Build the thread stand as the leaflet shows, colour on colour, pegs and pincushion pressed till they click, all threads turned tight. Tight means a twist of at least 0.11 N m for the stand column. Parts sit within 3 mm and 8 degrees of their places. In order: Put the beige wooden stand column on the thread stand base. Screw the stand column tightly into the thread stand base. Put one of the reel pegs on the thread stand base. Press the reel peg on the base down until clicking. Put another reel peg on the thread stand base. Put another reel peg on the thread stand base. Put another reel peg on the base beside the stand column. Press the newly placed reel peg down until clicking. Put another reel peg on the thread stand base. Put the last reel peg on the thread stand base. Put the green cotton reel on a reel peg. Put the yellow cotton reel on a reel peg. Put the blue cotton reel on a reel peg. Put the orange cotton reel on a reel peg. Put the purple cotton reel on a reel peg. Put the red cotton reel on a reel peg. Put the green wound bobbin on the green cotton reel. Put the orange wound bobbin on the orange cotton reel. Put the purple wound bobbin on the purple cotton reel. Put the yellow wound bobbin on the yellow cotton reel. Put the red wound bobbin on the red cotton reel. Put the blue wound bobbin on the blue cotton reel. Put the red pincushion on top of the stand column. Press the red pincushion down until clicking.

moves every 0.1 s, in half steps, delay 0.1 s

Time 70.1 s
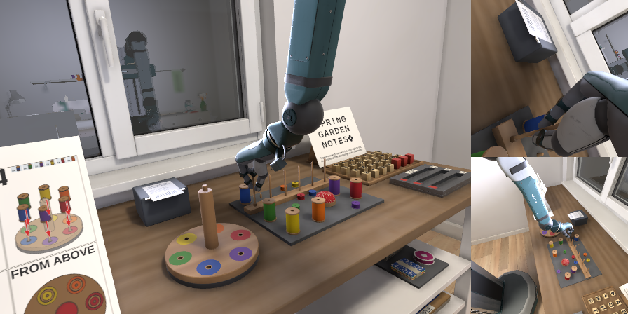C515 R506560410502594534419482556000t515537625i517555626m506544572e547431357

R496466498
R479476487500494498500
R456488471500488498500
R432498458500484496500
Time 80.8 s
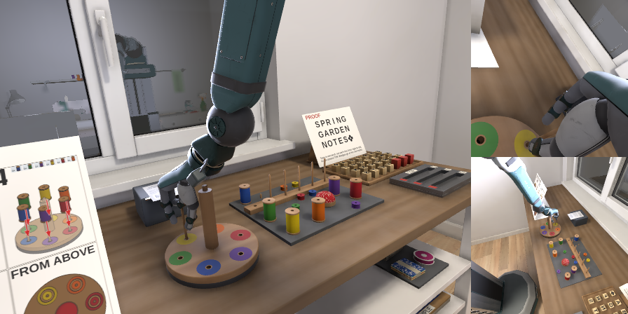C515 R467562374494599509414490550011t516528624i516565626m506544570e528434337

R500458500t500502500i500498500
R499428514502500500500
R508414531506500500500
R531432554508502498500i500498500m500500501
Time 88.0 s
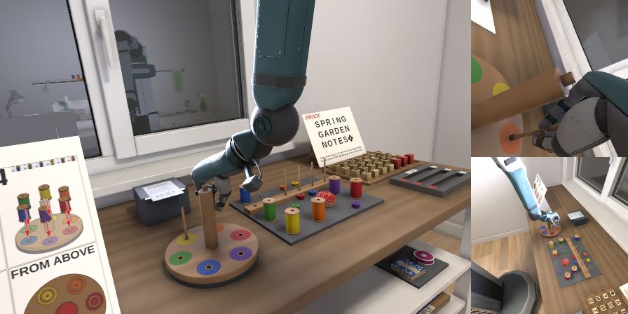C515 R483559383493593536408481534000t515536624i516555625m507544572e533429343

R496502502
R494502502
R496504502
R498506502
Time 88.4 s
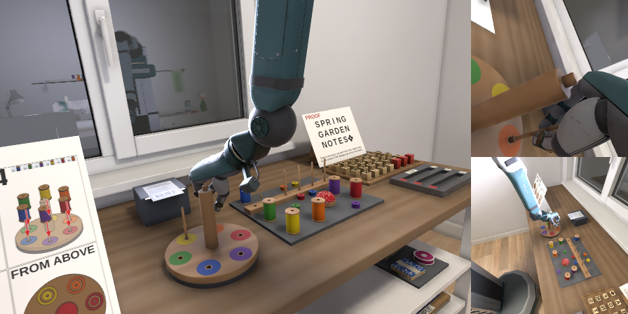C515 R482559383493593536408480533000t515536624i516554625m507544572e532430343

R500506500
hold
hold
hold
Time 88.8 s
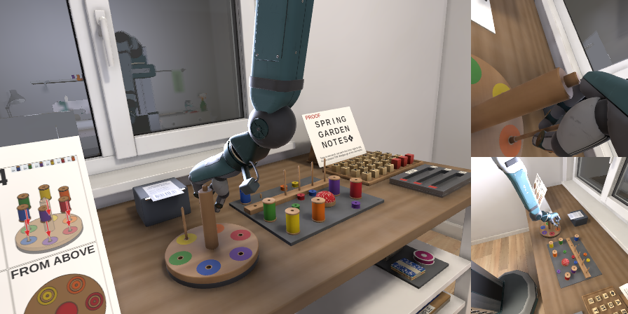C515 R482560383493593536408480533000t515536625i516554625m507544572e532431343

R502510500
R502516500t500498500i499504501m500499501
R502522500t500496500i499507501m500500502
R502524500t500495500i499508500
R502528500
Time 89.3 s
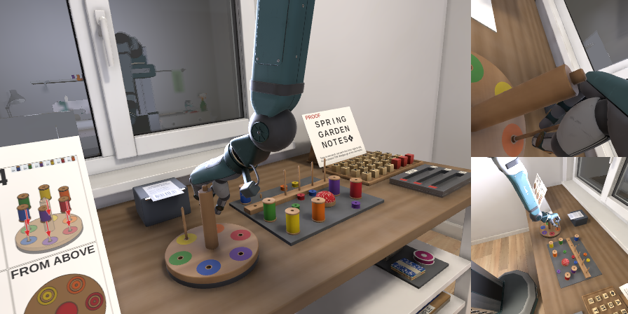C515 R482561384493593536408480533002t515534625i516558626m507544570e533432343

R502528500
R502526498
Rm499500506
hold
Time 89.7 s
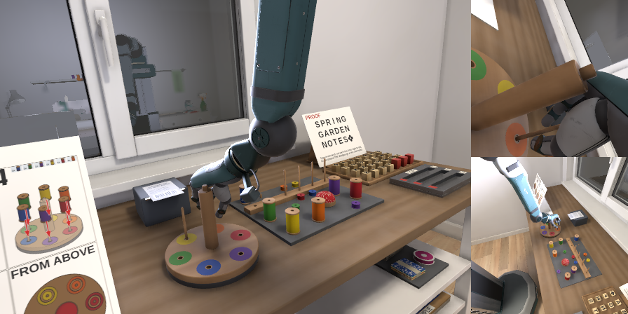C515 R481563384492593537408479533008t515531624i515562625m507545568e533435343

Rm499499508
R506520498t501502500m500499509
R506510498t500501500m500500507
R504498498m500500507
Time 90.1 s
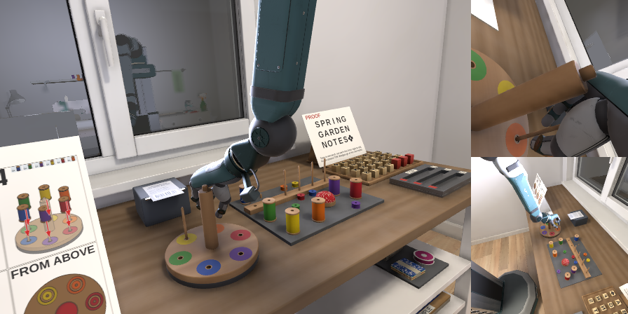C515 R481563384493593536408480533007t515531625i515563625m506544569e533435343

R502482500m500500507
R508464506500502500500i500499500m500500507
R528452526500508502500m500499502
R553454545500514502500m500500499
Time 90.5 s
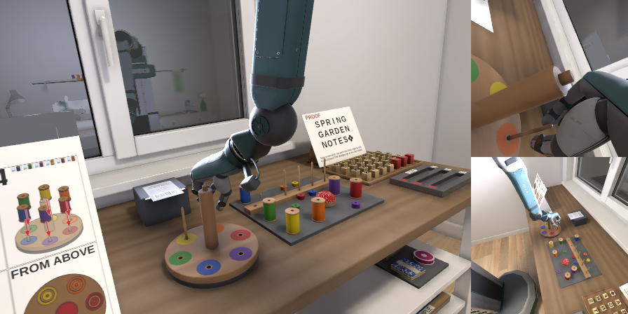C515 R483558384493593536408480534007t515532624i515563625m506544578e533430343

R572468563500520502500m500499498
R582484571500522502500m500500498
R586496575500524502500m500500498
R588500575500524502500
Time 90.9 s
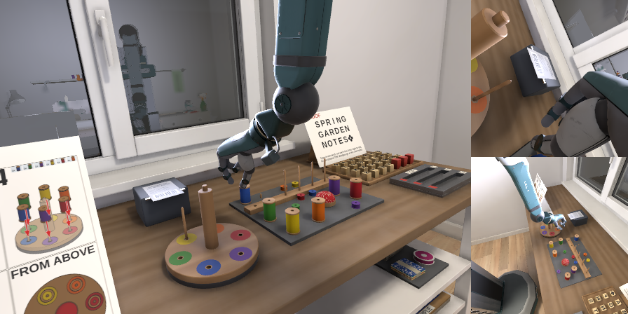C515 R498552397497593537414479547006t515532625i515562625m506543576e540422351

R588502575500524502500
R588504575500524502500
R584506571500522500500
R578506565502520500500
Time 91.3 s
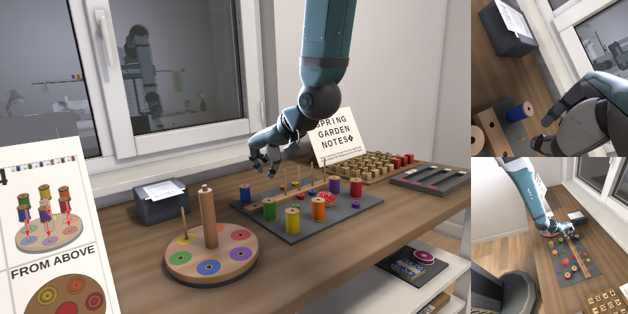C515 R515552413502593536424477561006t515532625i516562625m506544575e550423359

R561504550502514500500
R542504537502510500500
R521504519500506500500
R510502507
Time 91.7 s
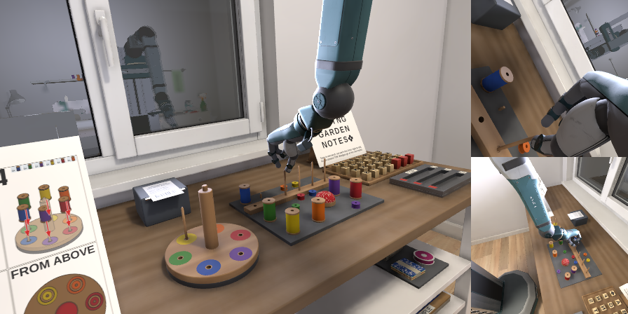C515 R526554422505593536431477568006t515532625i515562625m506544575e558425364

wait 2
R500500500
hold
R500504500
R500518500
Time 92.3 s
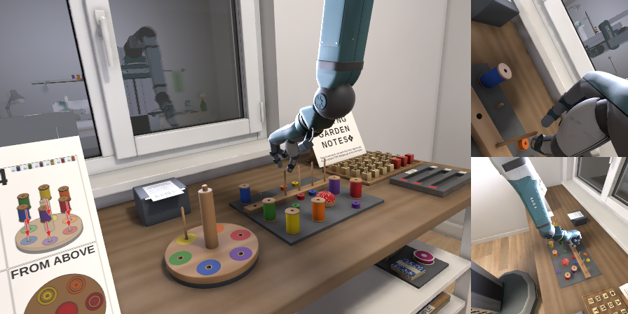C515 R527554422505593536431477568006t515532625i516562625m506544575e559425365

R498534500
R498542502
R500538500
R500522500
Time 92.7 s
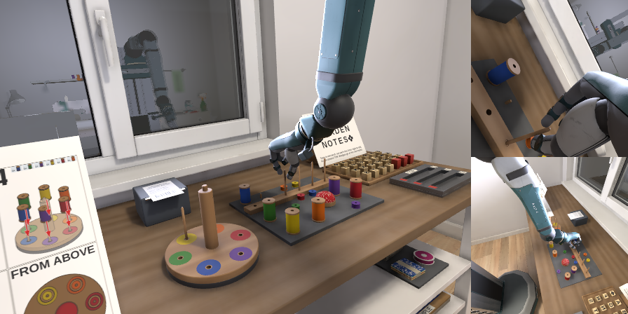C515 R527560423505593536431477568006t515532625i516562625m506544575e559431365

hold
R500500500
hold
Rt500505500i500496500
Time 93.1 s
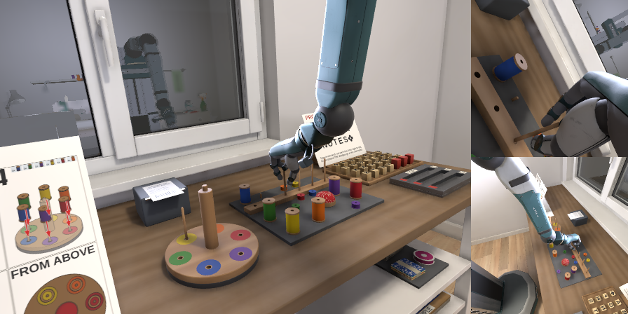C515 R527562423505593536431477568006t515532625i516562625m506544575e559434365

hold
Rt500505500i500496500
Ri500499500
Ri500499500m500500499
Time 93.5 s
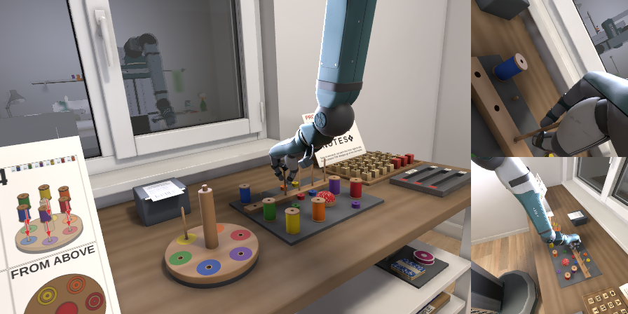C515 R527562423505593536431477568000t515536625i516558625m506544574e559434365

Rt500502500i500499500
hold
Rt500502499
Rt500502499i500499499
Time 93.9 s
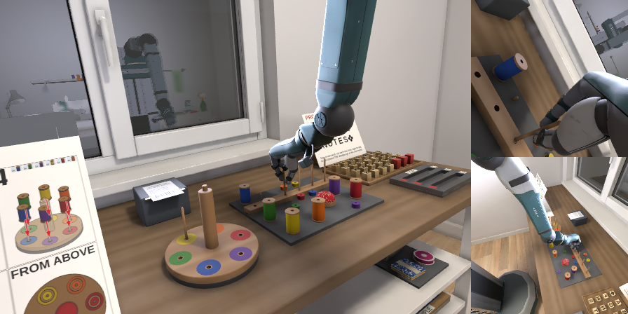C515 R527562423505593536431477568000t515538625i516557625m506544574e559434365

Rm500500499
Ri500498500
Ri500499500
Rm500500499
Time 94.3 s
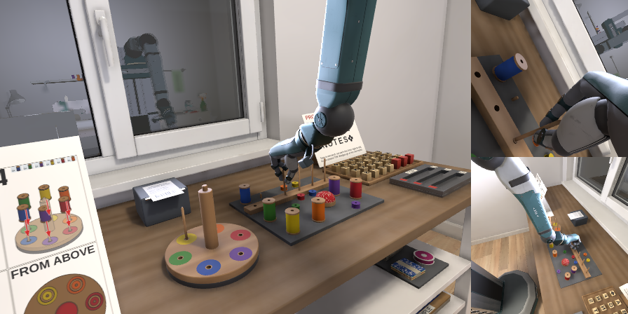C515 R527562423505593536431477568000t515539624i516557625m506544573e559434365

hold
hold
hold
Rt500499500i500500501
Rt500498500i500502500
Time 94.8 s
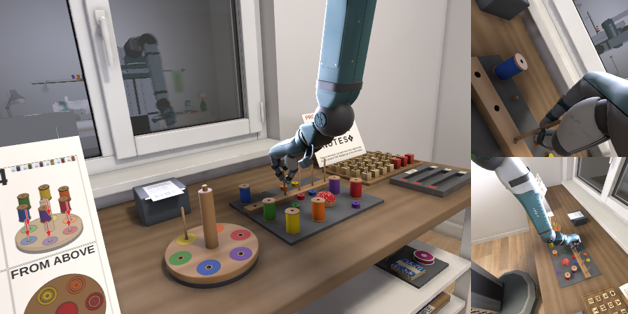C515 R527562423505593536431477568000t515539624i516557625m506544572e559434365

Rt500495500i500504500
Ri499505499
Rt500495500i499504500m500500501
Rm500500502
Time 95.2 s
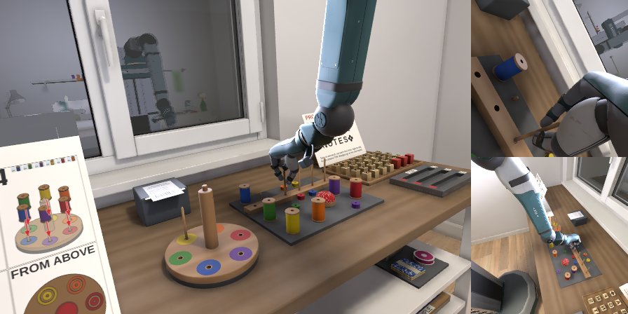C515 R527562423505593536431477568002t515535624i516560625m506544572e559434365

hold
hold
hold
R498500498
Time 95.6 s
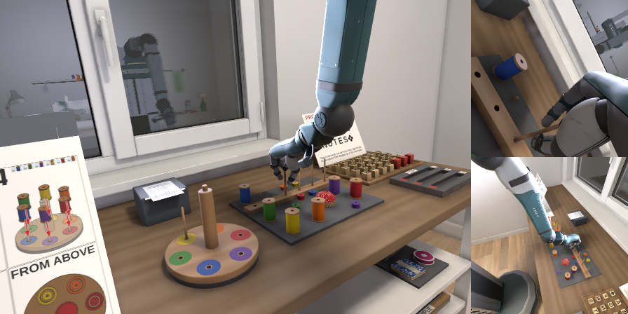C515 R527562423505593536431477568006t515532624i515562625m506544574e559434365

hold
R500500500
hold
hold
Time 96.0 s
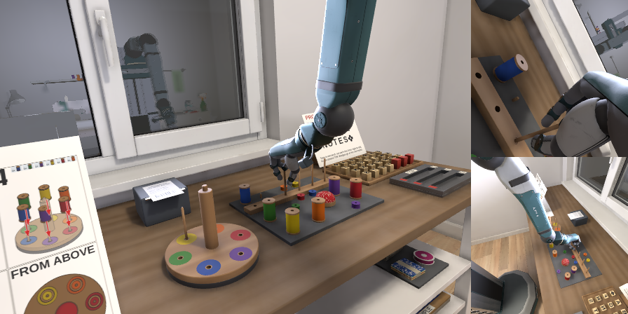C515 R527562422505593536431477568006t515532624i515562625m506544574e559434365

hold
Rt500504500i500496500
hold
Ri501495500
Rt500499500i500499500
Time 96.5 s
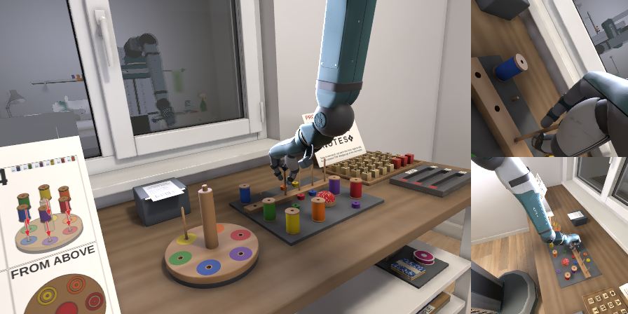C515 R527562423505593536431477568002t515535624i516559625m506544574e559434365

Rt500501500i500499500m500500499
hold
Rt501500500i500499500m500500501
Rt501500500i500498500m500499500
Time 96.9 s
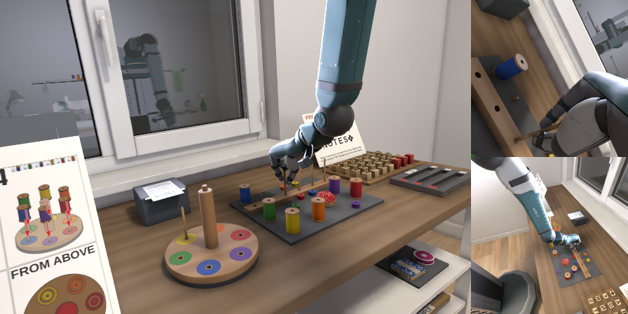C515 R527562423505593536431477568000t515536624i516557625m506544573e559434365

Rt500501500m500500501
Rm500500499
Rt499502500m500500501
Rt500501500i501498500m500500499
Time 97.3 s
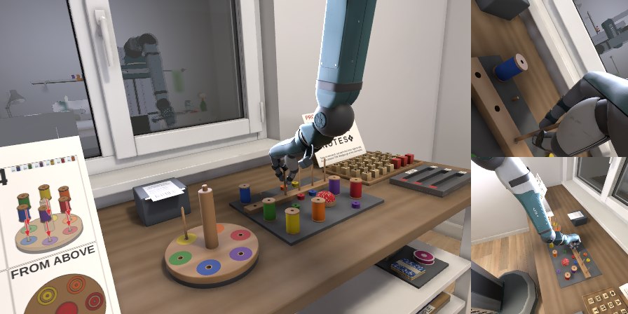C515 R527562423505593536431477568000t516536624i516556626m506543574e559434365

hold
hold
Rt500501500i500498499m500500499
hold
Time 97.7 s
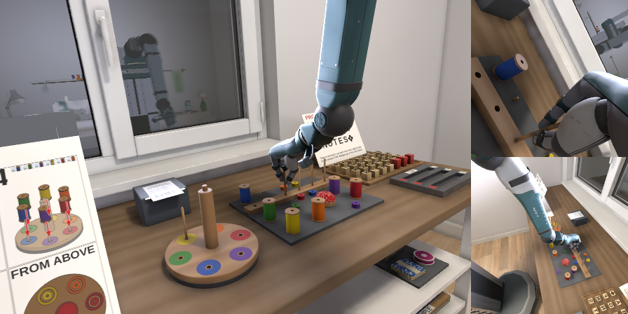C515 R527562423505593536431477568000t515537624i517555626m506543573e559434365

hold
hold
R500496500
R500492502
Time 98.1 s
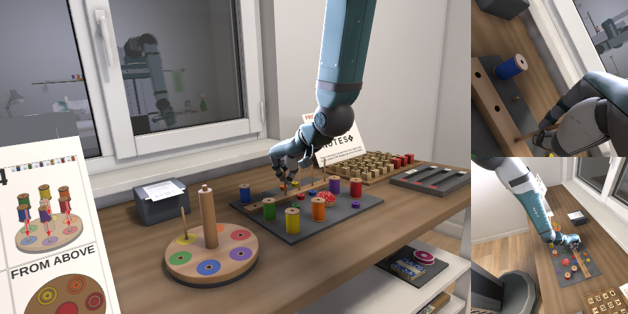C515 R527562423505593536431477568000t515536624i517554625m506543572e559434365

R500484502
R502476500
R502468500
R498462498t501502499i500499500
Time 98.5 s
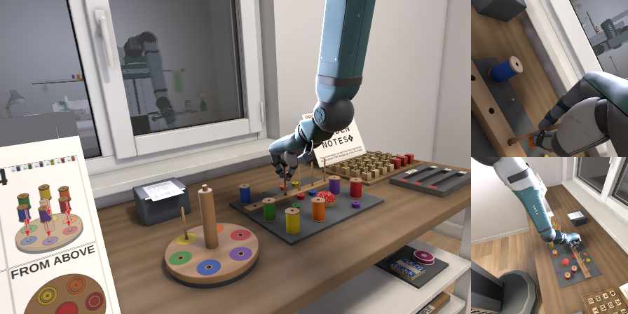C515 R527559423505593536431477568000t515536624i517554625m506543572e559431365

R487460487500498500500
R472458474500494500500
R451460457500488500500t500501500
R431464442500482500500
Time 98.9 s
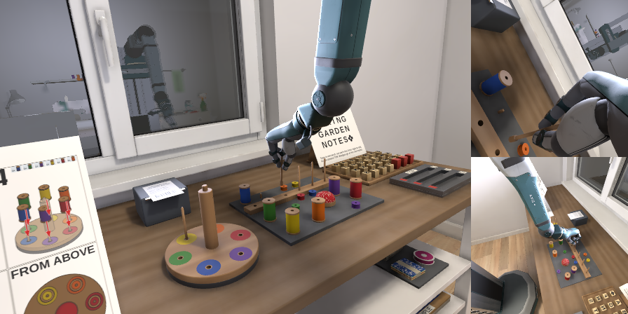C515 R524551420504593536429477567000t516537624i516555626m506543572e557423363

R422470433500480500500
R418472431500480500500
R418476429500478500500
R418478429502478500500
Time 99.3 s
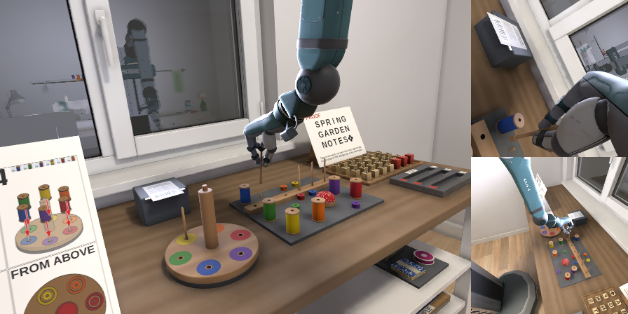C515 R509544407499593537421477557000t516537624i516555626m506543572e548415356

R418480427500478502500
R417480423500480502500
R421484421500478502500
R423488417500478500500
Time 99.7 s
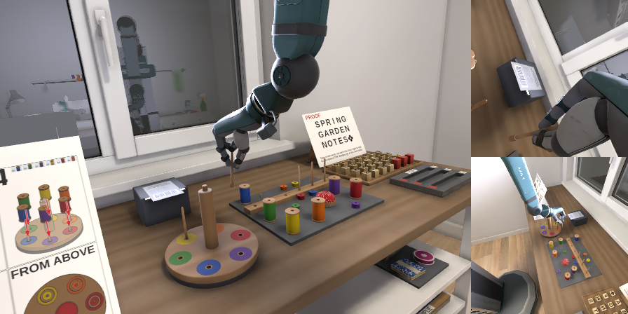C515 R492540392493593537413476544000t516537624i516555626m506543572e539412347

R425494415500478500500
R429502414500478500500
R437520412500480502500
R447538415500482502500
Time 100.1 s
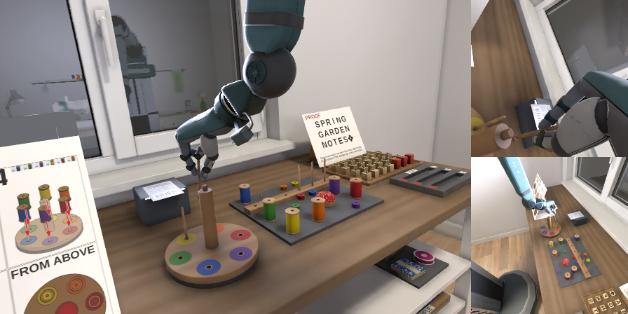C515 R477538375487592536407476529000t516537624i516555626m506543572e531411337

R464562430500486500500
R479574451500490500500
R492566473
R497546488500498502500
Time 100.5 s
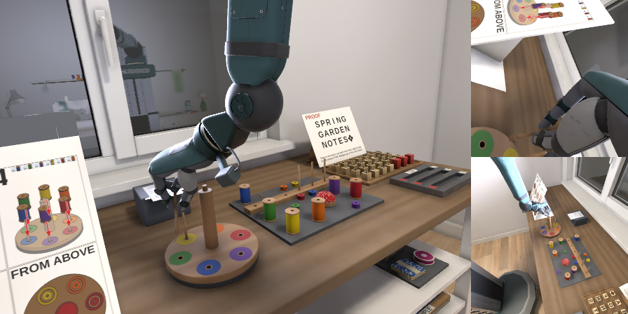C515 R468550361483592534405476519000t516537624i516555626m506543572e525422331

R498524494
hold
hold
hold
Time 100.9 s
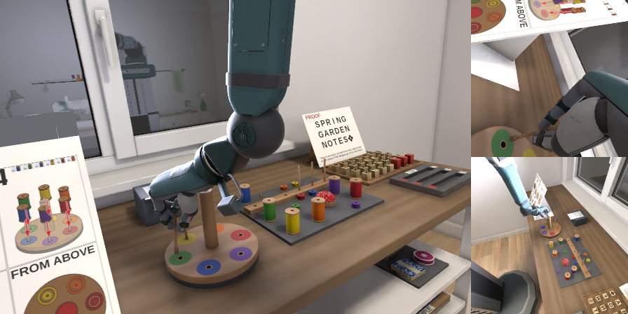C515 R468556359482592534405475518000t516537624i516555626m506543572e524428330

R508504498
R514506497
R512508497
R504508500
R498508502
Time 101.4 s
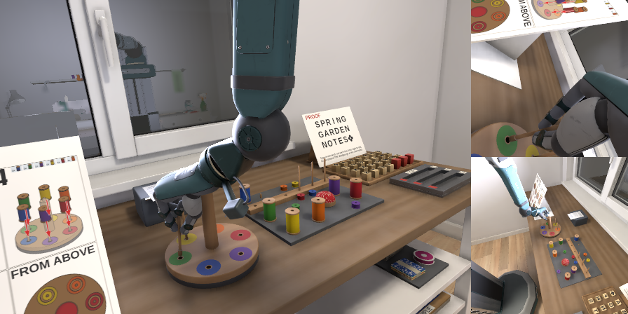C515 R470557359482592534405475518000t516537624i516555626m506543572e524429330

R496508504
R496506504
R496504504
R494502504
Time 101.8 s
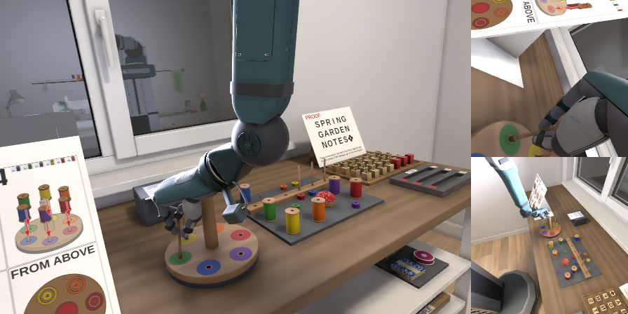C515 R469559359482592534405475519000t515537624i516555626m506543572e524431330

R492502504
R494504502
R498506500
hold
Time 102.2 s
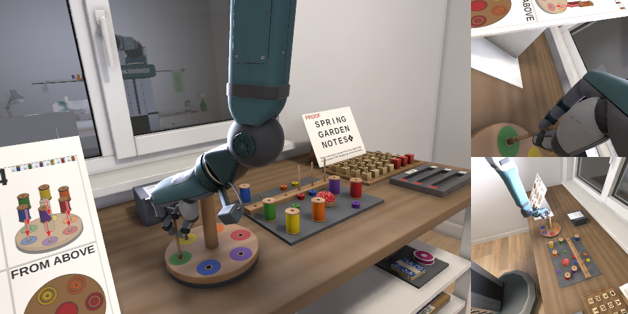C515 R468560360482592534405475518000t515537624i516555626m506543572e524431330

hold
hold
R500508500i500499500
R500516500t501500500i500500501
R502520498t500498500i500502500
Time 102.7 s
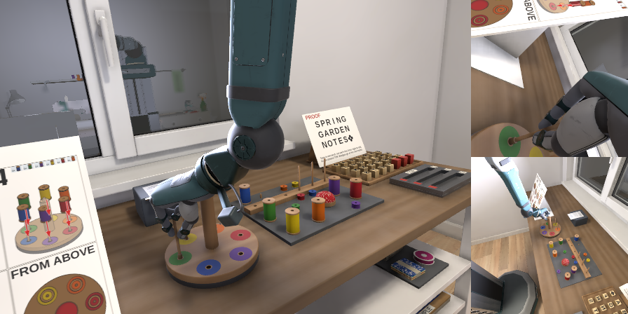C515 R468560360482592534405475518000t515537624i516555626m506543572e524432330

R502524498t500495500i500504499
R502528498t500493500i499509500
R502530500t500495500i499509499m500500503
Rt500498500i499505499
